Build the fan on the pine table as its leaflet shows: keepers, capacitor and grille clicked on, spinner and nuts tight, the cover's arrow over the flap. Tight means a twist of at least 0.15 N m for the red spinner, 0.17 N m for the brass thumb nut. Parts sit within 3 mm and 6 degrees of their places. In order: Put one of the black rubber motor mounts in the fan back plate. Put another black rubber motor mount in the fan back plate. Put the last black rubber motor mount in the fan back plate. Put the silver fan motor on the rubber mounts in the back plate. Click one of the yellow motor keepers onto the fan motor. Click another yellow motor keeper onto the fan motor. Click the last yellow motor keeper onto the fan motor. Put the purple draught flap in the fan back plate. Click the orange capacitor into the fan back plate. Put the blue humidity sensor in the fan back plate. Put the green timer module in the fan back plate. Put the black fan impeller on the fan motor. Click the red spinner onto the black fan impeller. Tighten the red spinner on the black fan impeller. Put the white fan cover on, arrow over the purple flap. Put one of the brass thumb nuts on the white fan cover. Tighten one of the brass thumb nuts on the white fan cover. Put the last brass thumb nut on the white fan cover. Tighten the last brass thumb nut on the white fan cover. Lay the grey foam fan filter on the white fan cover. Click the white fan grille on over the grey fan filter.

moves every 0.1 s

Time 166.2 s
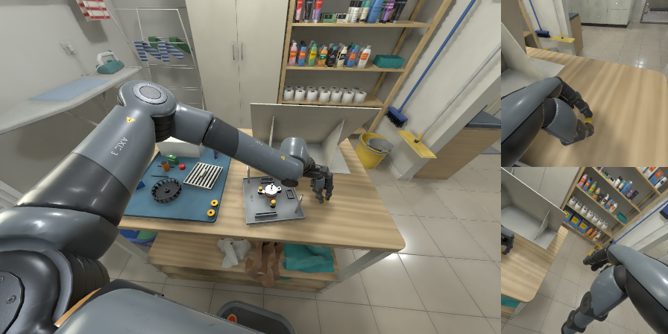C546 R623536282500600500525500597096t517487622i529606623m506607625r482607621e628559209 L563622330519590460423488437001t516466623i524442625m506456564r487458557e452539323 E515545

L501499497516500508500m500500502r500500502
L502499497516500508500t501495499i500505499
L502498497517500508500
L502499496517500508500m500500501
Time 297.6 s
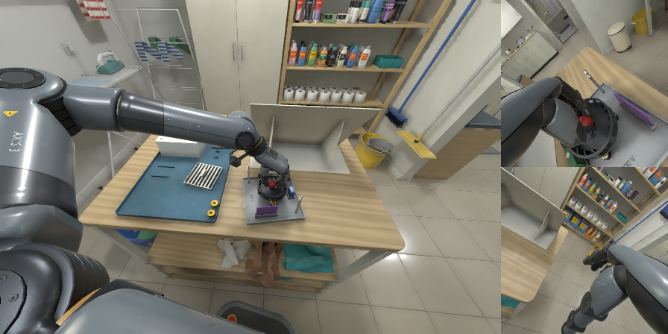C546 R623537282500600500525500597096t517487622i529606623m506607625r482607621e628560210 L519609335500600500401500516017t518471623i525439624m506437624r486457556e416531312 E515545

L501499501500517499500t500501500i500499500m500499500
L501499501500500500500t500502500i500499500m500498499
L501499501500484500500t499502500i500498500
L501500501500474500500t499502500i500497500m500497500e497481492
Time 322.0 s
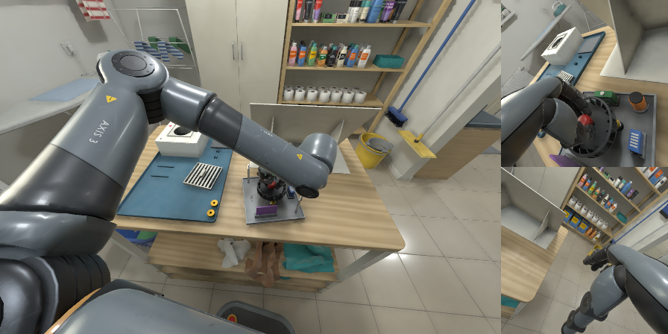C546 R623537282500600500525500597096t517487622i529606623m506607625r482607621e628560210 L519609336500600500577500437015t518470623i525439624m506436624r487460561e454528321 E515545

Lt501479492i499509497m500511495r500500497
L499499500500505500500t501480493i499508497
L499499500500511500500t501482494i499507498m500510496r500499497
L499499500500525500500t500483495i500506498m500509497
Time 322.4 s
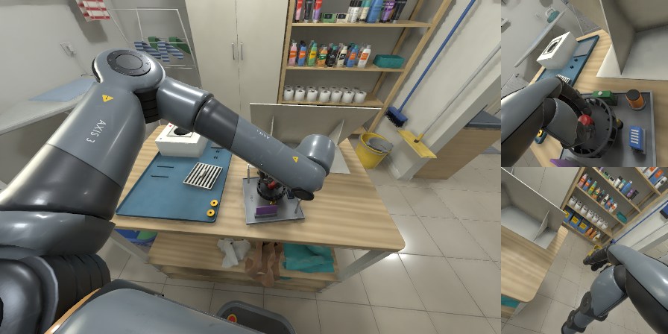C546 R623537282500600500525500597096t517487622i529606623m506607625r482607621e628560210 L519609336500600500572500431016t518470623i525439624m506436624r487459559e453528321 E515545

L500499500500542500500t499484495m500508497e471492497
L500499499500544499500r500499499
L500499499501535499500t498484495m500507497
L501499500501522500500t496485495r500499499
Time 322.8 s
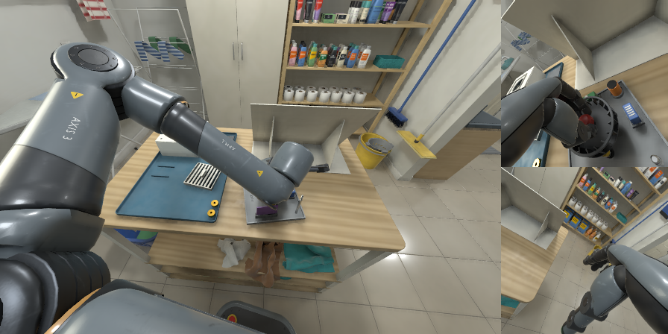C546 R623537282500600500525500597096t517487622i529606623m506607625r482607621e628560210 L519609336500600500521500402016t521470623i525438624m506437624r487458557e441526319 E515545

Lt495483494
Lt495482494i499508497m500507497
Lm500508497
hold
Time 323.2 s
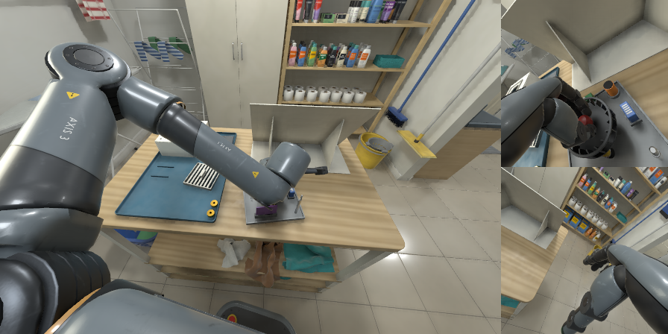C546 R623537282500600500525500597096t517487622i529606623m506607625r482607621e628560210 L519609336500600500517500401015t519470623i525440623m506437624r486457556e439526319 E515545

Lt498492498i500503500m500504499
Lt501500500i500499500m500499500
Lt500501500i500499500
Lt500502500i500498500m500498500
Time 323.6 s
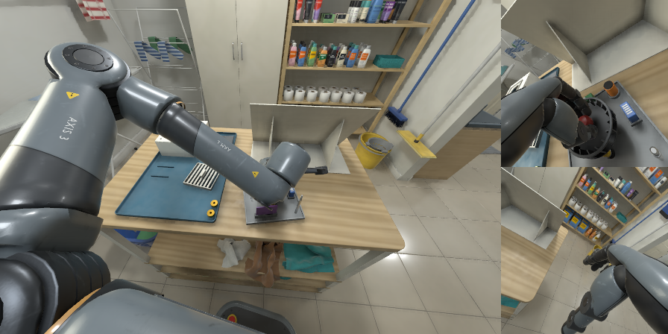C546 R623537282500600500525500597096t517487622i529606623m506607625r482607621e628560210 L519609336500600500517500401019t520472623i525438624m506435624r486457556e439526319 E515545

Lt499502500i500498500m500498500
Li500498500m500498500
Li500498500
Lt497500500i500497501r500501502
Lr500502511
Lt499488497i500504499m500505498r500502509
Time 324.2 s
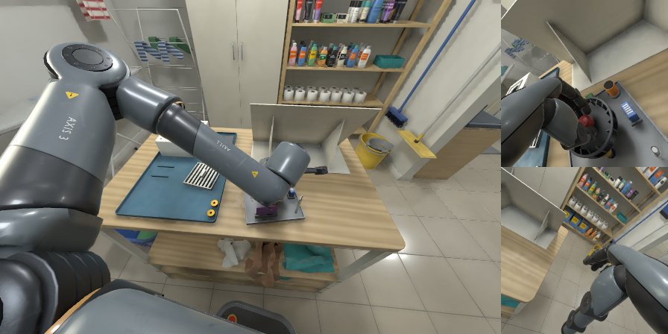C546 R623537282500600500525500597096t517487622i529606623m506607625r482607621e628560210 L519609336500600500517500401024t518474623i525434624m506433624r487459559e439525319 E515545

Lt501476492i499511497m500511496r500500504
Lt503470489i499514496m500513495r500500497
Lm500512495r500500497
Li499511496m500513495r500500497
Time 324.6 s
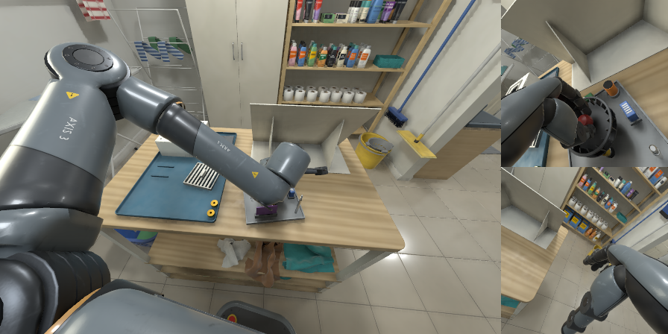C546 R623537282500600500525500597096t517487622i529606623m506607625r482607621e628560210 L519609336500600500516500401015t518469623i525438624m506435623r487459562e439526319 E515545

L499499501500503500500t502473489r500500497
L499499501500509500500e492497497
L499499501500518500500t502475491i499509497m500512496r500499497
L500499501500527500500t501477492m500511496
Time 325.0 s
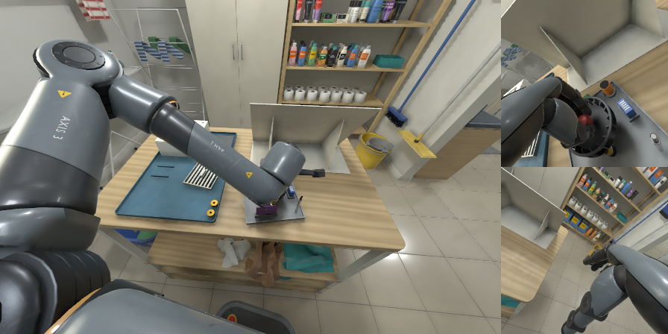C546 R623537282500600500525500597096t517487622i529606623m506607625r482607621e628560210 L519609336500600500507500400015t518469623i525439623m506436623r487459559e435525318 E515545

L500499501500528499500t500478492i499507498m500510496r500499498e473498492
L500499501500523499500t498481493m500508497r500499499
L501499501501514500500t495483494i500506498m500507497r500499499
L501499501501506500500t494484495m500506498
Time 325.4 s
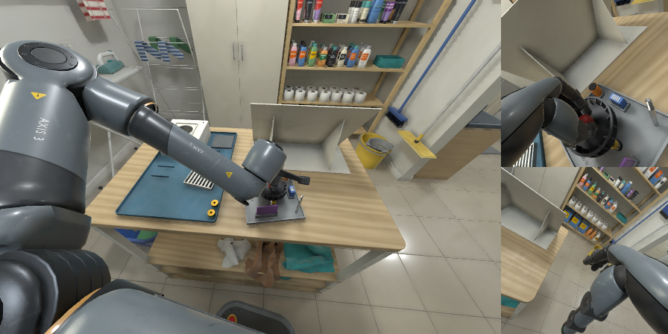C546 R623536282500600500525500597096t517487622i529606623m506607625r482607621e628560210 L519609335500600500471500404015t523468623i525438624m506437623r486458557e428525316 E515545

Lt493485495i500506498
hold
Lt495486496i500505499
Lt497493498i500502499m500503499
Lt501500500i500500499m500500499
Lt500501500i500499500m500499500
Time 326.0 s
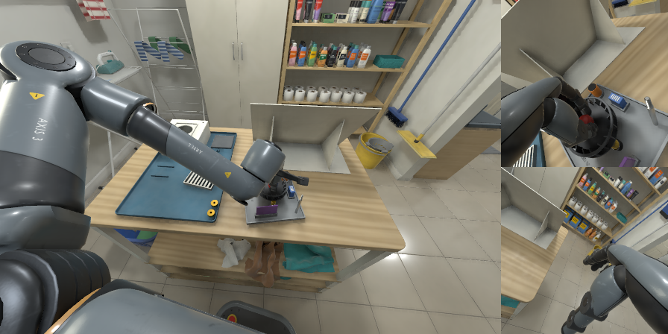C546 R623536282500600500525500597096t517487622i529606623m506607625r482607621e628560210 L519609335500600500470500405016t522469623i525437624m506436624r486457557e427525315 E515545

Lt499501500i500498500m500498500
Lt499501499i500497500m500498500
Lt499502499i500498500m500497500
Lm500498500
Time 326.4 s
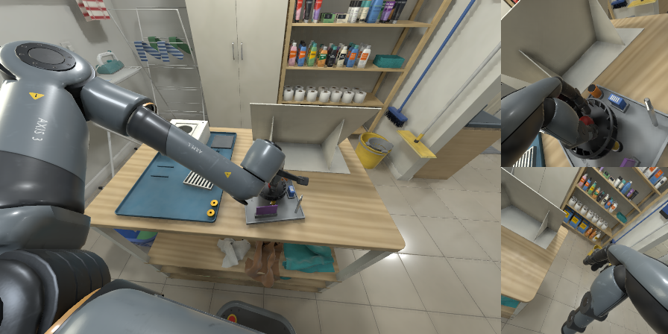C546 R623537282500600500525500597096t517487622i529606623m506607625r482607621e628560210 L519608336500600501469500405022t523472623i525435623m506434624r486457557e427525315 E515545

Lt496502500i500497501m500499501r500501502
Lt494502501i500501501m500503501r500502510
Lt495502501i500502501m500504501
Li500504500m500505500
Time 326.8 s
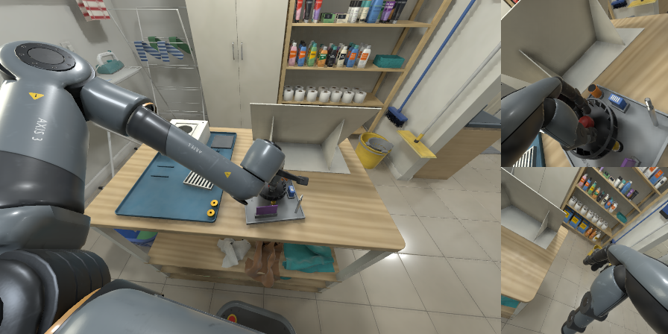C546 R623536282500600500525500597096t517487622i529606623m506607625r482607621e628560210 L519608336500600501469500405024t518475624i525435625m506435625r487460564e427525315 E515545

Lt499495499i500501499m500502499r500500502
Lt501484496i500506498m500506497r500500498
Lt502474492i499510497m500510495r500500497
Lt502479494i499508498
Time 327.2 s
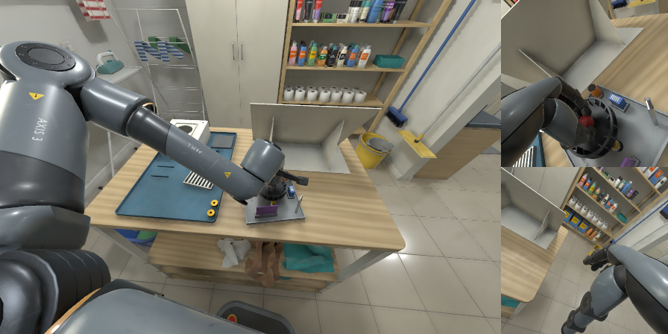C546 R623536282500600500525500597096t517487622i529606623m506607625r482607621e628560210 L519609335500600500469500405017t517471623i525439623m506436624r487459565e427525315 E515545

Lt502480494i499507498m500511496r500500497
L500499501499504500500t502480494r500500497
L500499500499509500500
L500500500500517500500t502481494m500510496r500500497
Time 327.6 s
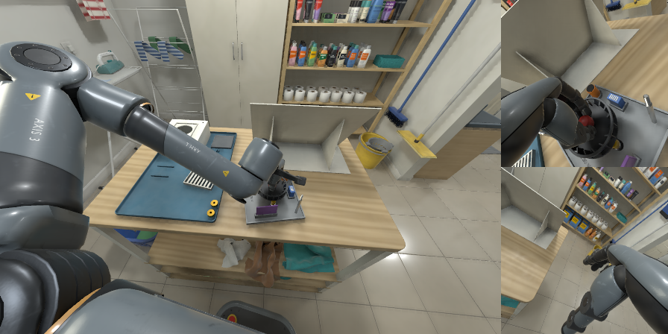C546 R623536282500600500525500597096t517487622i529606623m506607625r482607621e628560210 L519608335500600500463500407017t518471623i525439624m506437624r487459561e425525315 E515545

L500500500501527500500
L500499499500528499500e482499491
L500499500500522499500t498481494r500499498
L500499500500514500500
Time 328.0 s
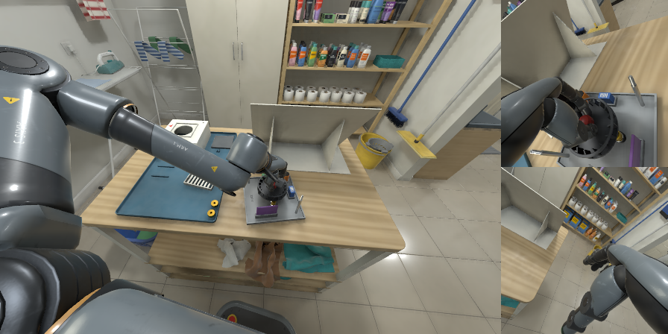C546 R623537282500600500525500597096t517487622i529606623m506607625r482607621e628560210 L520609335500600500432500426015t521470623i525439624m506438624r487459559e419525312 E515545

L500499500500506500500t495483495m500507497r500499498
Lt494485495i500506498r500499499
Lr500499499
Lt493486495i500505498m500506497
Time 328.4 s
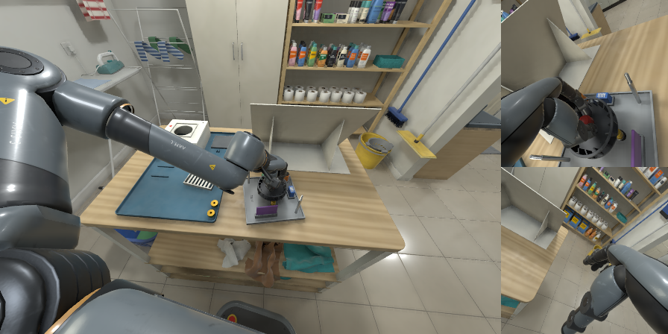C546 R623537282500600500525500597096t517487622i529606623m506607625r482607621e628560210 L519609335500600500429500430015t521470623i525439624m506438624r486458557e418525311 E515545

L501499500500505500500
L501499500500512500500t492487496
L500499500500518500500t493486495m500508497
L500499500500521500500t493483494i500505498m500509496e499490495
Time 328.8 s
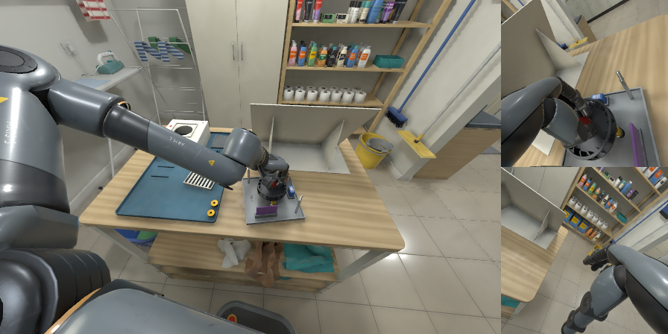C546 R623537282500600500525500597096t517487622i529606623m506607625r482607621e628560210 L520609334500600500417500445014t519469623i525442622m506437624r486457557e416524310 E515545

L499499502500517500500t494482494i500504499m500511496
hold
Li500501500m500511495
Lt494485494
Lt493488496i500499501m500508497
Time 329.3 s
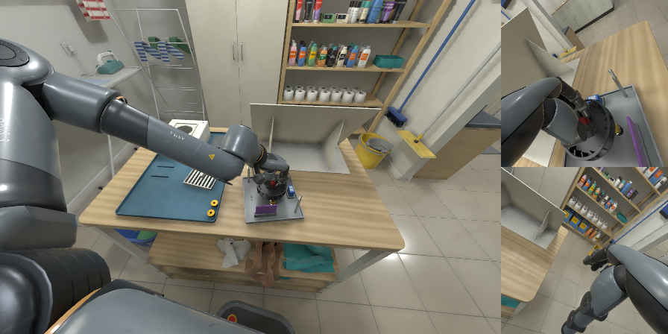C546 R623537282500600500525500597096t517487622i529606623m506607625r482607621e628560210 L519609334500600500411500454012t519468623i524443622m506437624r486457557e417522309 E515545

L500500502t493489496m500507498
L501500501t494490497i500498501m500508497
Lt497495499i500500499m500504499
L500501501t501500500i500501499m500500499
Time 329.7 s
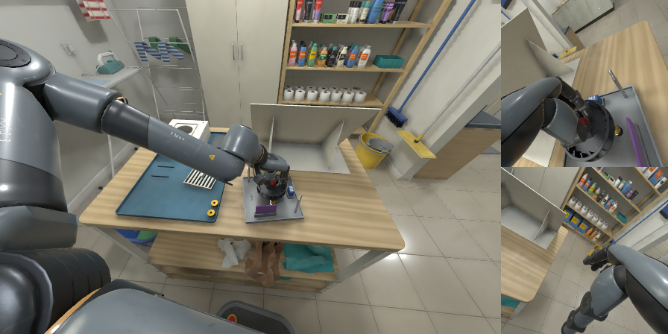C546 R623537282500600500525500597096t517487622i529606623m506607625r482607621e628560210 L520609334500600500411500454013t518469623i525442623m506436625r486457557e417522310 E515545

Lt501500500i500500499m500499500
Lt500501499i500498500m500498499
Lt499502499i500497500m500498500
Lt499503500i500496501m500496500
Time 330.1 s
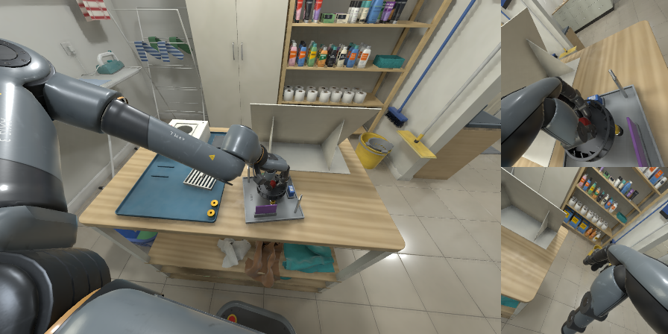C546 R623537282500600500525500597096t517487622i529606623m506607625r482607621e628560210 L520609334500600500411500454017t520471623i525441622m506434624r486457557e417522310 E515545

Lt498506501i501492502m500495501r500501504
Lt497507501i501492502r500501505
Lt497506500i501493501m500498500r500501505
Lt498502500i500496501r500501505
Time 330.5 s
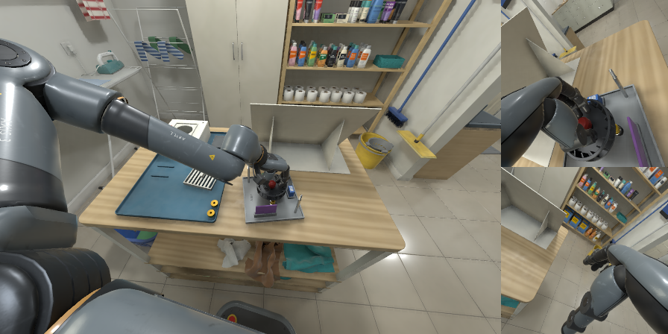C546 R623537282500600500525500597096t517487622i529606623m506607625r482607621e628560210 L520609334500600500411500454031t517478623i525432624m506430625r487459562e417522309 E515545

Li500497501r500501505
Lt500499500
L500492500i500499500
L500481500m500499500r500500501
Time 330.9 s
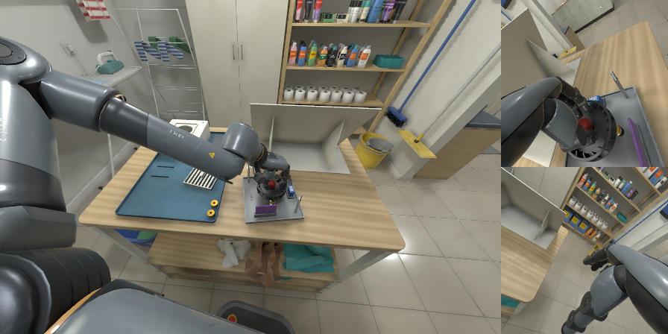C546 R623537282500600500525500597096t517487622i529606623m506607625r482607621e628560209 L520608334500600500411500454031t517477623i526430625m506430624r487459566e417521309 E515545

L493477504501498500500t500506500i501494500m500494500e493483487
L481480511501494500500t500511500i501488500m500488500
L469486519501490500500t500516500i502484500m500484500
L460491525500488500500
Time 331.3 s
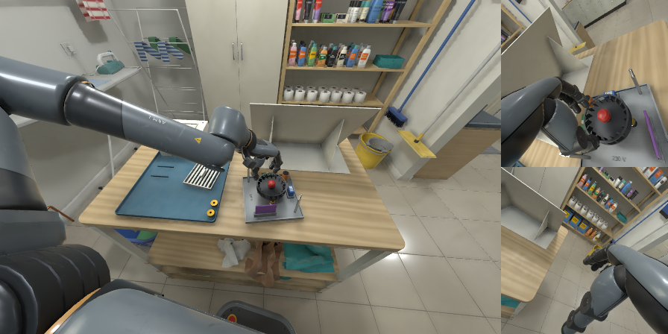C546 R623537282500600500525500597096t517487622i529606623m506607625r482607621e628560210 L512599339500600501415501447051t517487623i527419625m506419625r487459566e410517302 E515545

L456494528500486500500t500508500m500493500
L455495528501486500500e477505479
L455496528501487501500i500499500
L456495529500487500500
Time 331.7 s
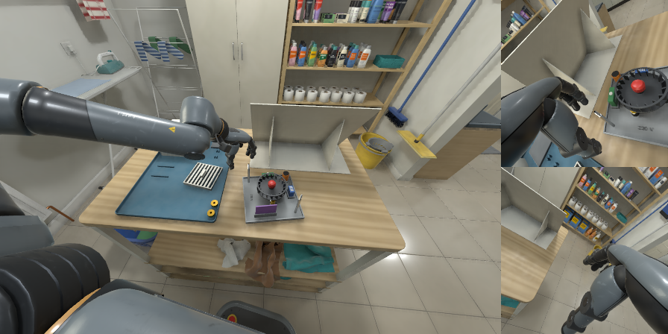C546 R623537282500600500525500597096t517487622i529606623m506607625r482607621e628560210 L490597353501600502430502429066t516495623i527412625m506412625r487459566e399519293 E515545

L455496529500487500500
L455496529500487500500
L455496528500487500500
L455496528501487501500
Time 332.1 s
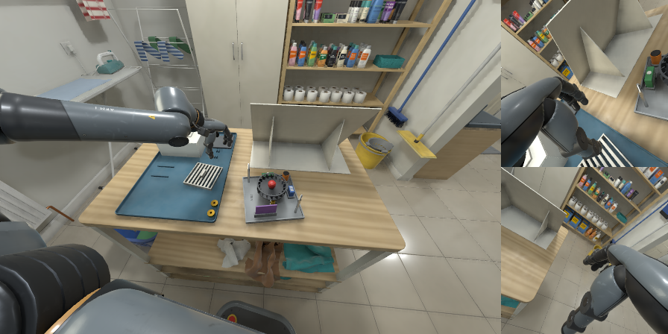C546 R623537282500600500525500597096t517487622i529606623m506607625r482607621e628560210 L470595366501600502445502416066t516495623i527412625m506412625r487459566e393523285 E515545

L455496528501487501500
L455497528500488500500
L455497528500488500500
L455496529501487500500
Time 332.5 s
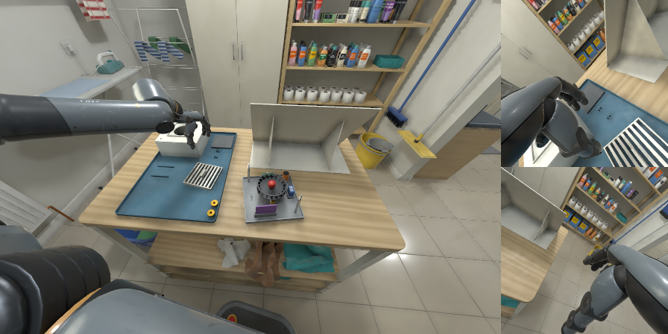C546 R623537282500600500525500597096t517487622i529606623m506607625r482607621e628560210 L451593378501600502462502407066t516495623i527412625m506412625r487459566e390525282 E515545

L456497529501486500500
L456498528501486500500
L458498527501487500500
L460498525501487500500
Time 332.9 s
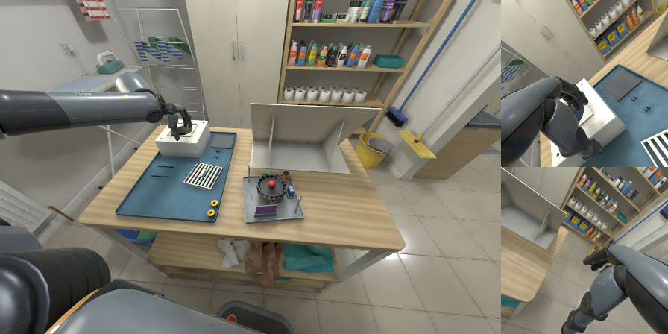C546 R623537282500600500525500597096t517487622i529606623m506607625r482607621e628560210 L432592390501600503482503402066t516495623i527412625m506412625r487459566e390526283 E515545

L467500521501489500500e505497507
L476503515501492500500
L487502509501495500500
L495501503
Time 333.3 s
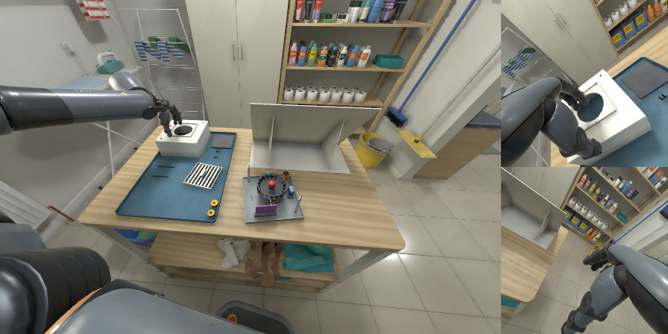C546 R623537282500600500525500597096t517487622i529606623m506607625r482607621e628560210 L423593396501600504493504400066t516495623i527412625m506412625r487459566e392525286 E515545

hold
hold
L500501500
L500509500
L499517500
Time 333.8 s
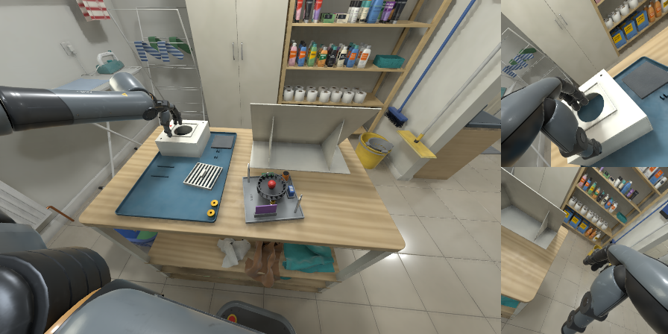C546 R623537282500600500525500597096t517487622i529606623m506607625r482607621e628560210 L422595396500600504492504400066t516495623i527412625m506412625r487459566e392525286 E515545

L499521501
L499521501
L499520500
L500517500
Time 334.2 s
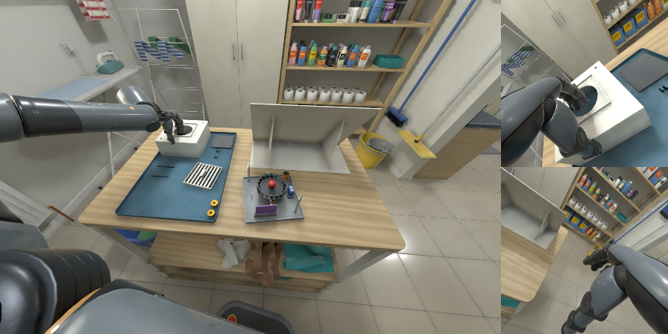C546 R623537282500600500525500597096t517487622i529606623m506607625r482607621e628560210 L422604396500600504492504400066t516495623i527412625m506412625r487459566e393527288 E515545

L500513499
L500509499
L500505500
hold
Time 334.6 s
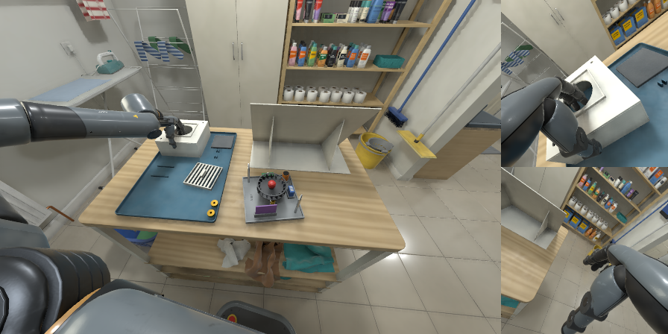C546 R623537282500600500525500597096t517487622i529606623m506607625r482607621e628560210 L422608396500600504492504400066t516495623i527412625m506412625r487459566e393528290 E515545

hold
Lt500496500i500502500m500503500
Lt500494500i500504500m500505500
Li500504500m500505500
Lt500495500i500505500m500505500
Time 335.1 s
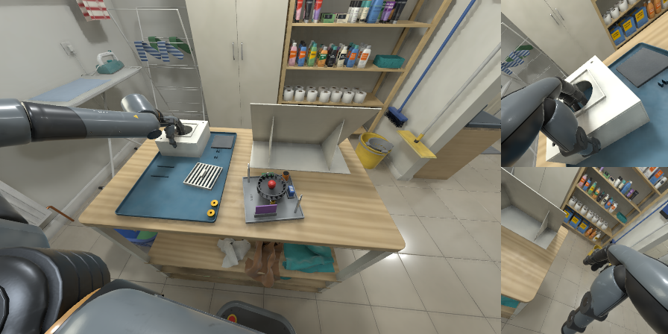C546 R623537282500600500525500597096t517487622i529606623m506607625r482607621e628560210 L422608396500600504492504400058t517490623i527415625m506416625r487459566e393528290 E515545

Lt500496500i500504500m500505500
Lt500496500i500505500m500505500
Lt500496500i500505500m500505500
Lt500496500i500505500m500502500
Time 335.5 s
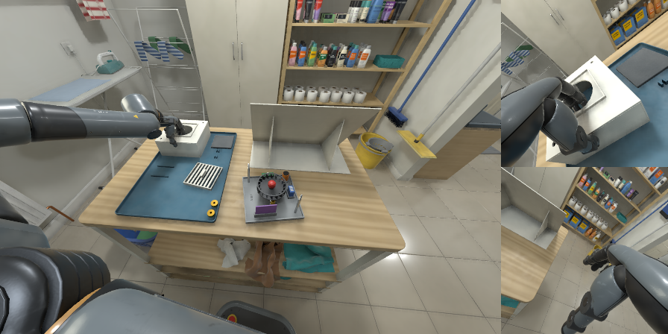C546 R623537282500600500525500597096t517487622i529606623m506607625r482607621e628560210 L422608396500600504492504400048t517486623i526421625m506421625r487459566e393528290 E515545

Lt500496500i500505500m500499500
Lt500498500i500501500m500502500
Lt501493499i500503499m500505499r500500499
Lt501487498i500506499m500508498r500500497
Lt501486498i499507499
Lt501485498i499508499m500508498r500500497
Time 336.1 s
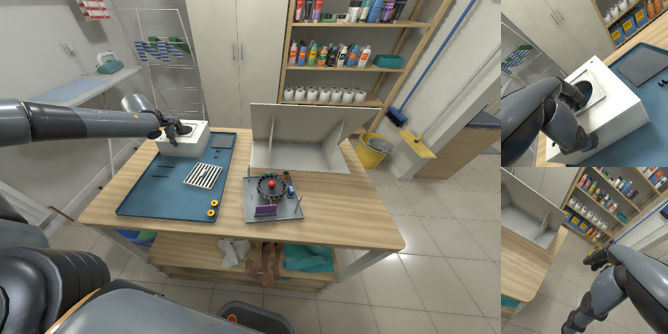C546 R623537282500600500525500597096t517487622i529606623m506607625r482607621e628560210 L422608396500600504492504400044t517483623i526423625m506423624r487459564e393528290 E515545

Li499508499r500500497
hold
Lr500500497
hold
Lr500500497
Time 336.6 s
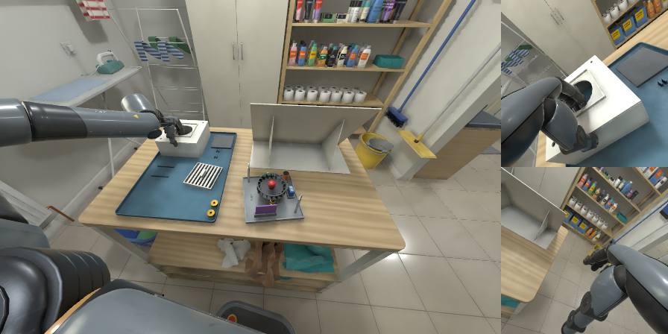C546 R623537282500600500525500597096t517487622i529606623m506607625r482607621e628560210 L422608396500600504492504400044t517483623i526423625m506423624r487459560e393528290 E515545

hold
L500498500
Lr500499498
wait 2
L500491499r500498499
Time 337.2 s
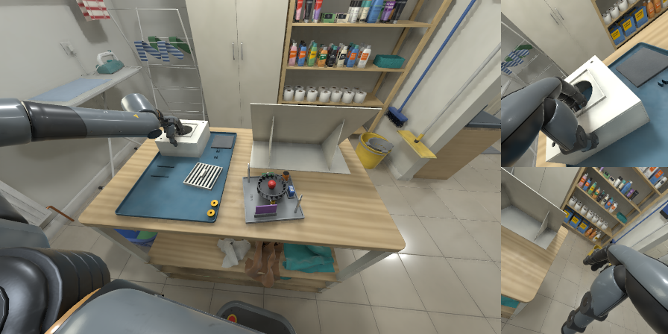C546 R623537282500600500525500597096t517487622i529606623m506607625r482607621e628560209 L422608396500600504492504400044t516483623i526423625m506423624r487458557e393528290 E515545

L500484499
L500479500
L500476500
L501471499
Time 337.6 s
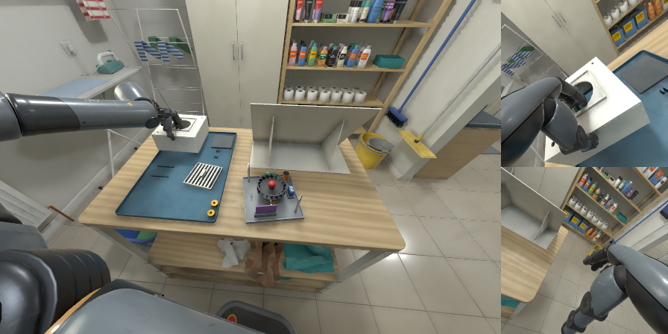C546 R623537282500600500525500597096t517487622i529606623m506607625r482607621e628560209 L422600396500600504493504400044t516483623i526423625m506423624r486457556e392527287 E515545

L501470499
L500474500
L500481500
L500490500
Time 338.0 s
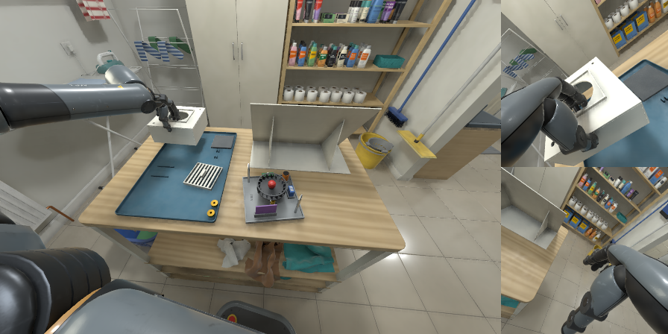C546 R623537282500600500525500597096t517487622i529606623m506607625r482607621e628560210 L422590396500600504493504400044t516483623i526423625m506423624r486457556e391526285 E515545

hold
L500499500501500500500
hold
L500498499
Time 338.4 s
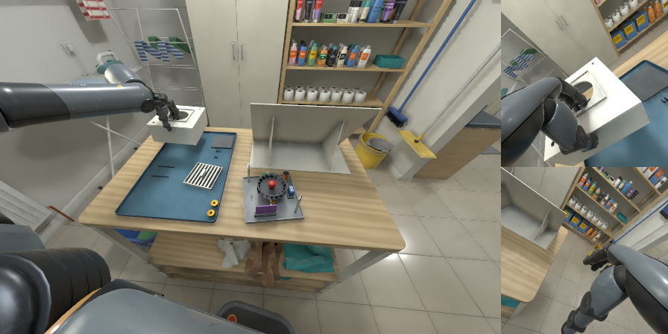C546 R623537282500600500525500597096t517487622i529606623m506607625r482607621e628560209 L422589396500600504492504400044t516483623i526423625m506423624r486457556e391525285 E515545

B499500499
B494500489
B484500471
R501499496 L501497498 B474501453
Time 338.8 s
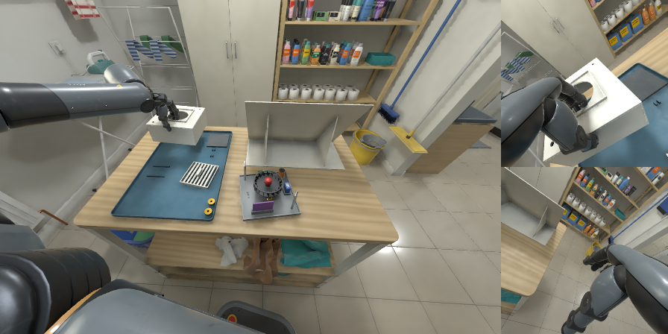C546 R623537282500600500525500597096t517487622i529606623m506607625r482607621e628559208 L422590396500600504493504400044t516483623i526423625m506423624r486457556e391525283 E515545

L503495496502501500500 B469502443
B470502446
B477501460
B488500481
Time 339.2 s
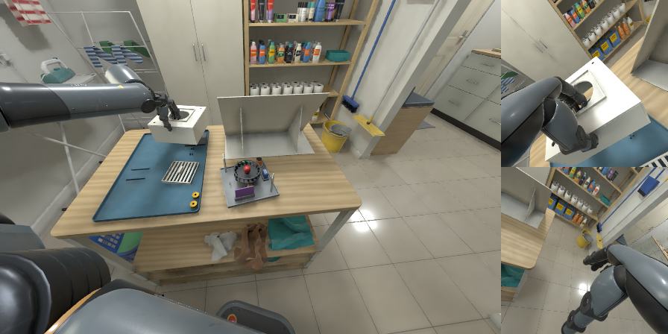C546 R623537282500600501525499597096t517487622i529606623m506607625r482607621e628560213 L423588397500600505492505401044t516483623i526423625m506423625r486457556e390526286 E515545

L496503504
R498501506 L496503503500499500500
L499500501
hold
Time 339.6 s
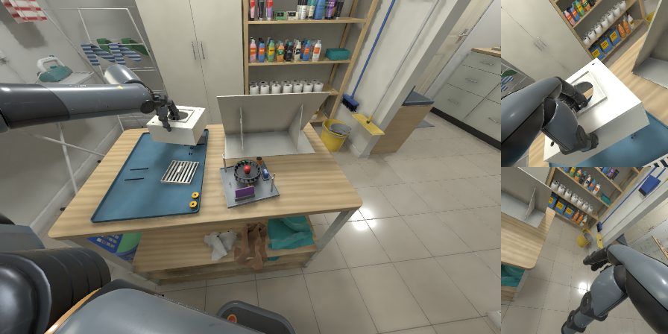C546 R623537282500600500525500597096t517487622i529606623m506607625r482607621e628560209 L422590396500600504492504400044t516483623i526423625m506423625r486457556e391526284 E515545

hold
hold
hold
hold
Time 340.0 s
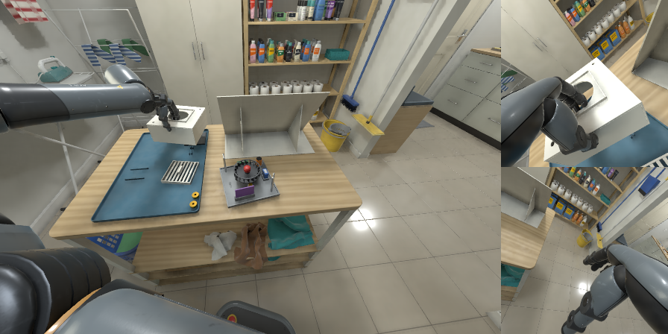C546 R623537282500600500525500597096t517487622i529606623m506607625r482607621e628560209 L422589396500600505492505400044t516483623i526423625m506423625r486457556e391526285 E515545

hold
L504491497501496500500
L508486496501492500500
L513486495500488500500
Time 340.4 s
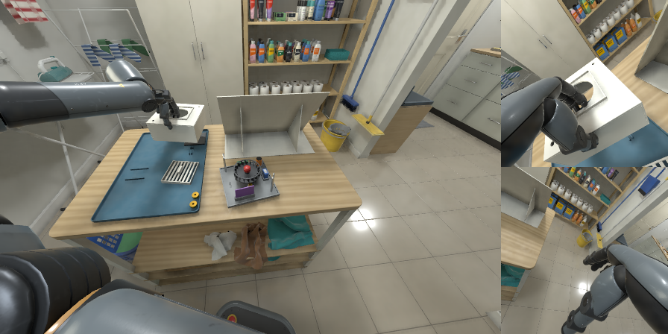C546 R623537282500600500525500597096t517487622i529606623m506607625r482607621e628560210 L424586395500600505501505400044t516483623i526423625m506423625r486457556e391525284 E515545

L517489493500484500500
L519490492501482500500
L520492491501482500500
L522493490500482500500
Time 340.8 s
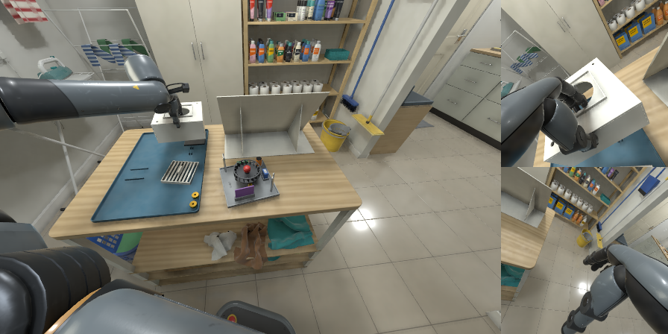C546 R623537282500600500525500597096t517487622i529606623m506607625r482607621e628560209 L432583392499600505524505403044t516483623i526423625m506423625r486457556e393524286 E515545

L523494490500481500500
L525495490500481500500
L525496490500482500500e517489516
L526496489501482500500
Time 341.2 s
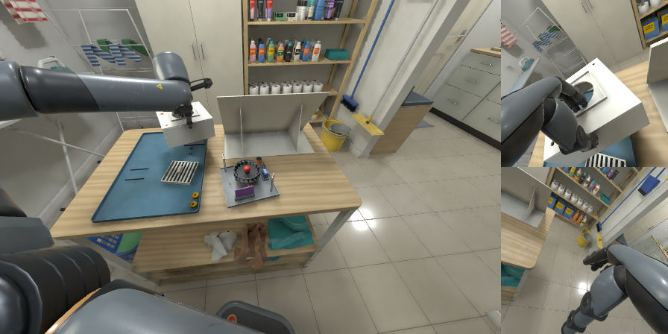C546 R623537282500600500525500597096t517487622i529606623m506607625r482607621e628560209 L442581388498600504550505414044t516484623i526423625m506423625r486457556e398521292 E515545

L526496488501481500500
L527496488500482500500
L528496488500482500500
L529496488500482500500
